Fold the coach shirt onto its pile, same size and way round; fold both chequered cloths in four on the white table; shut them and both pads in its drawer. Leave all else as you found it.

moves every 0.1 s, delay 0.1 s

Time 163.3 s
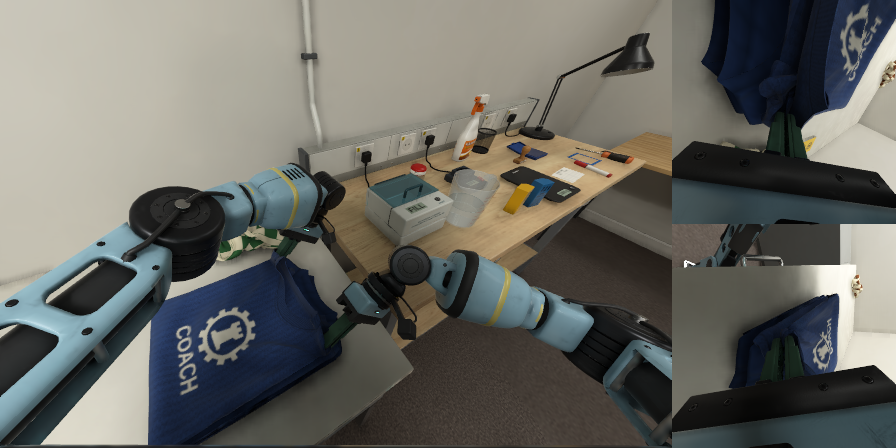C542 R496616291429558459450418471005e603589279 L464615341442574467436433462003e450553300 E500542

hold
L500500500
hold
hold
hold
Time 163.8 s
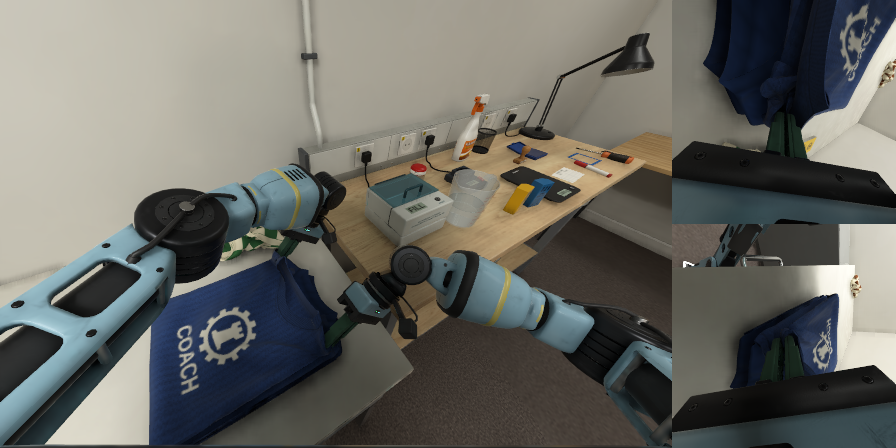C542 R496617291429557459450418471005e603589279 L464615341442574466436433463003e451553300 E500542

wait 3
R501500500500500500497
R501500500500500500504 L500500501500500500510
R501501500 L501501501501500500506
R501501500500500500507 L501501500501500500503
R501501500 L501501500
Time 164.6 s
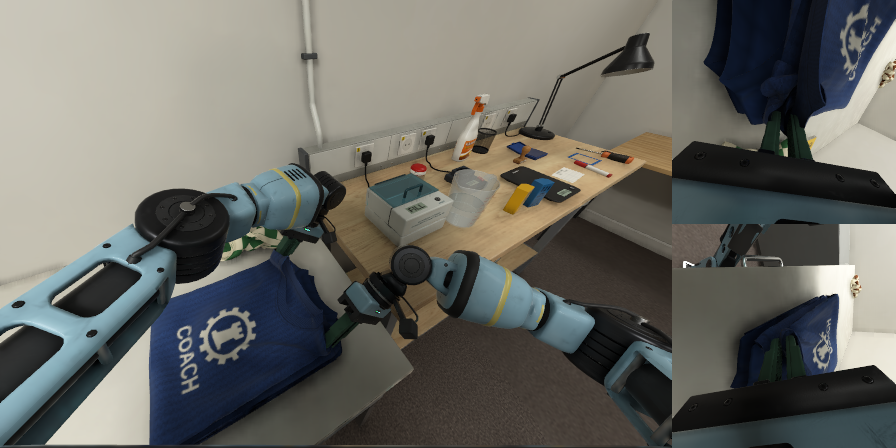C542 R496617291429557459450418471008e603589279 L464616341442574466436433463007e451553300 E500542

R502501500 L502500502501500499507
R507500503501500499500 L507500505502501495500
R512499506501500498503 L512499508504501492500
R515499508501500497500 L515499510506500490500
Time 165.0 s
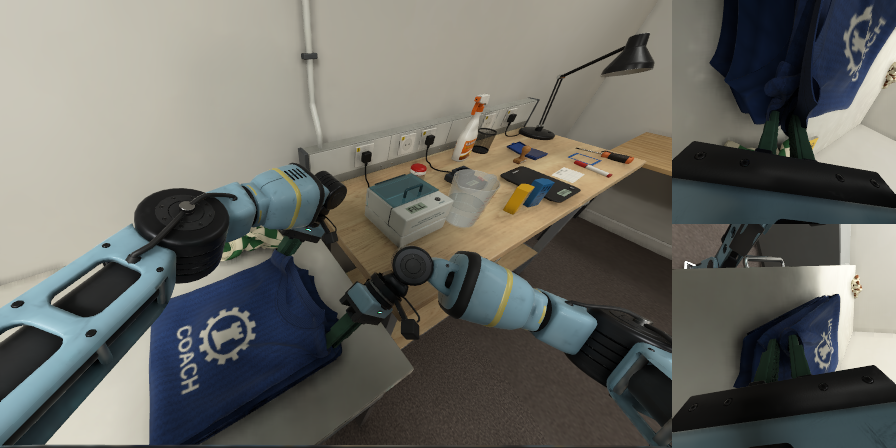C542 R498617292430558459450419471015e604589278 L466616342444576468434435462015e451553300 E500542

R516499508502500497500 L516499511507500489500
R517497509503500496500 L516497511506500490500
R516496509503500495500 L516497510506500490500
R515495509503500495500e508486502 L515497509506500490500e496492501
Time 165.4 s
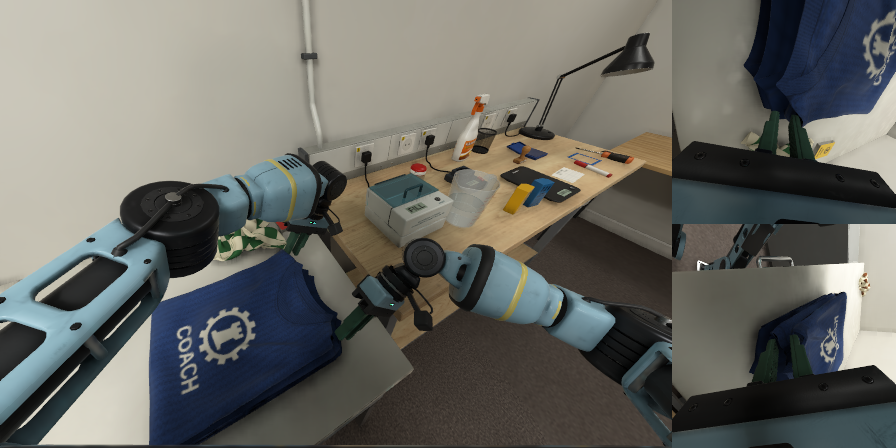C542 R505616295432563461446422468018e608586278 L472615346456586475425449457015e449551301 E500542

R515495509503500495500 L514497509505500491500e497492500
R515493508503500494500 L514495509505500491500
R514493507503500493500 L513494508505500492500
R511488506505500492500 L509488507504500493500
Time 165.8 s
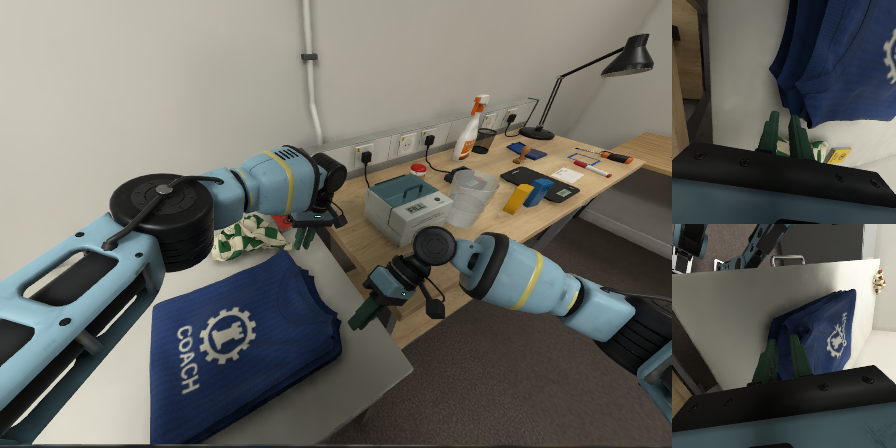C542 R512613299439570464439429465018e611579279 L479613350470594483419465453015e447547301 E500542

R507486504505500491500 L506486504503500495500
R506485503505500491500 L504484503503500495500
R506485503505500491500 L504485502502500496500
R505487504505500492500 L504487502502500496500
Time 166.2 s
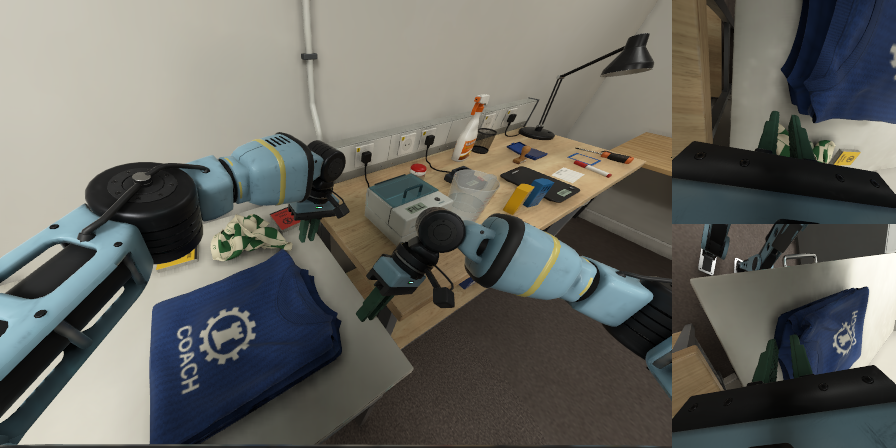C542 R515608301447579469432438461018e611574282 L482608352476596487417473452015e444544301 E500542

R504488503504500493500 L504488502502500497500
R504491502503500495500 L502491502501500498500
R503494501503500496500 L502494501501500498500
R502497501 L501497500
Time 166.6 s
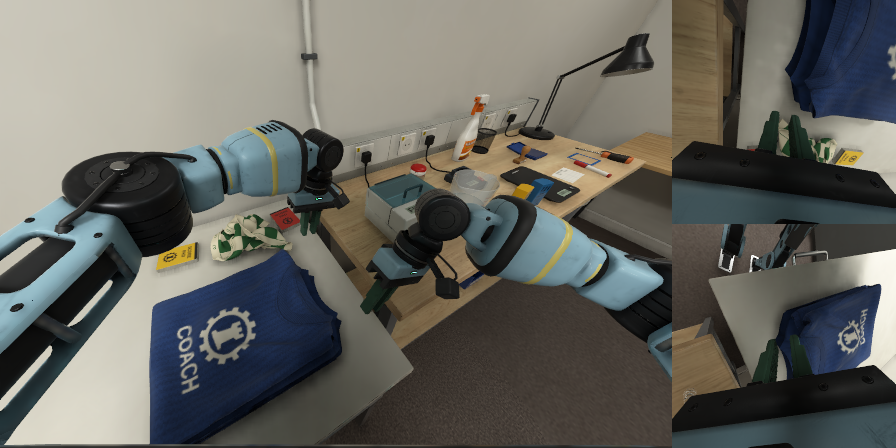C542 R517603302455585474426448457018e610569285 L483603353481598490416478451015e442541301 E500542

hold
hold
hold
R496501498500500499500 L497501498
R492502496501500497500 L493501495
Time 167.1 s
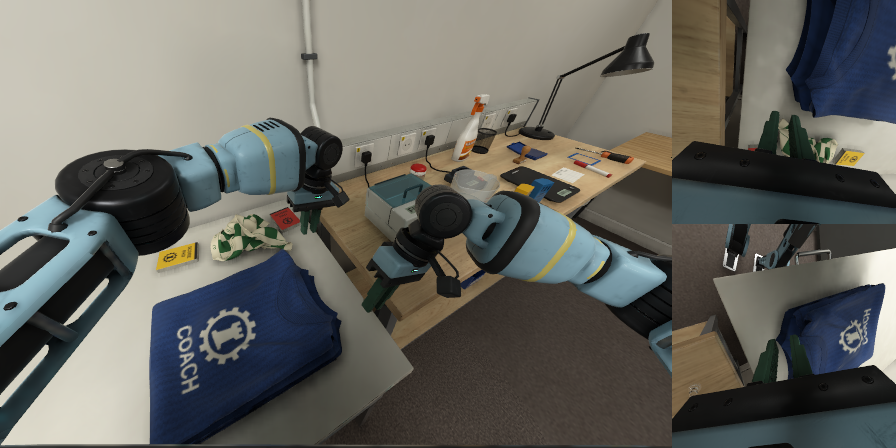C542 R517602302457587475425450457018e610568285 L483602353482598490415480451015e441541301 E500542

R487503494503500495500 L489502492500500499500
R483503493504500494500 L486503490e477495499
R479504491504500493500 L482505488500500499500e473494498
R477505490505500492500 L480505486500500499500
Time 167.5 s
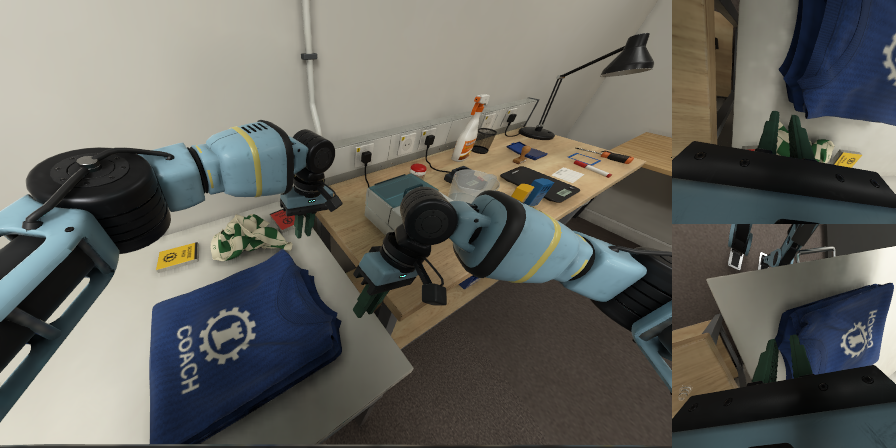C542 R511604300463591479421458455018e602567290 L478603350483598491415480451015e431539301 E500542

R475506489505500491500 L480506485
R476505490505500491500 L480505486500500499500
R481507492505500492500e471492512 L484507488500500498500
R486510494504500494500e478495508 L488510492
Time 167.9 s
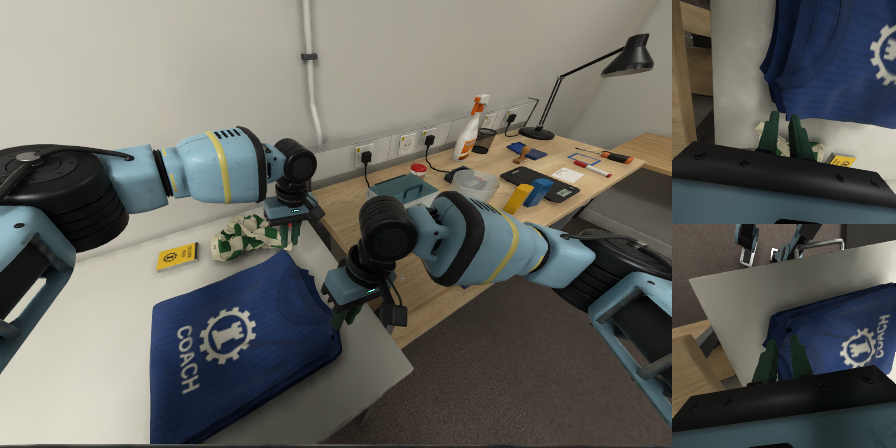C542 R502606296474595484417470452018e591565295 L471606344484598491415482451015e421539299 E500542

R491512496503500496500 L493512495500500499500
R494515497502500496500 L496514497
R495515497502500496500 L497514498501500499500
R495514498502500496500 L497514498
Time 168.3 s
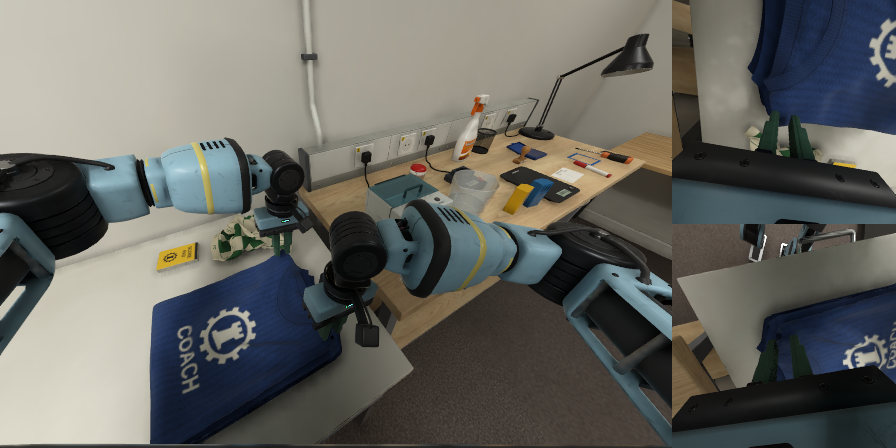C542 R496612293483598489415480451018e582565298 L467611341486599491415483451015e415542298 E500542

R496513498502500497500 L497512498501500499500
R497511498502500498500 L498511499
R497508499502500498500 L499508499500500499500
R498506499 L499505499
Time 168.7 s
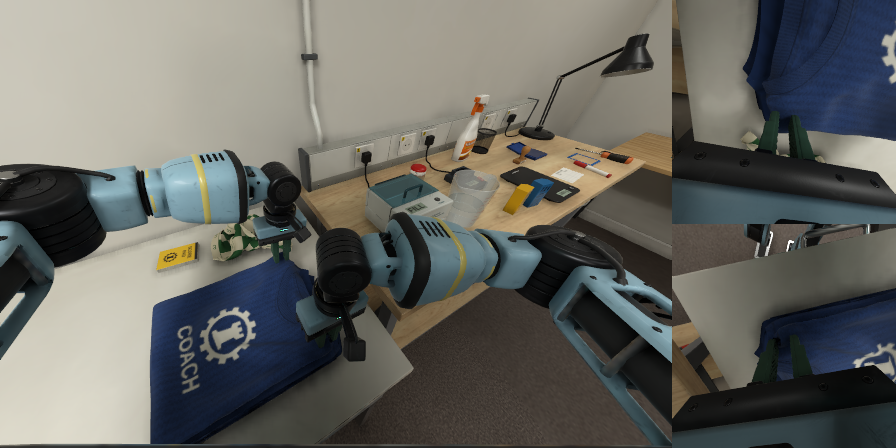C542 R495617293487599492414484451018e579566298 L466616341487599492414485451015e413544298 E500542

hold
L500501500
hold
hold
hold
